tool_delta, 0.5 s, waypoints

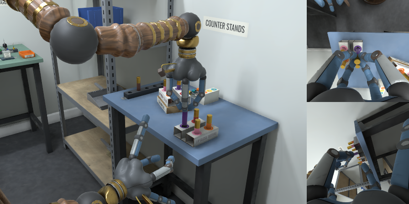R 31 548 786, 67 -1 74, -69 37 62, 40, tips 0 -30 179, 146 0 158, 0 30 179, -146 0 157. L 115 445 974, 1 100 -3, -99 1 15, 13, tips 0 15 178, 17 0 178, 0 -17 178, -15 0 178. Base. Camera 1366, 0 40 91, 100 0 0

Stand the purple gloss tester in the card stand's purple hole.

R500500500500500500501t500501500i499500500m500500500r501500500 L500500510500502500487t500485491i480501488m500521487r521500487 B500500500
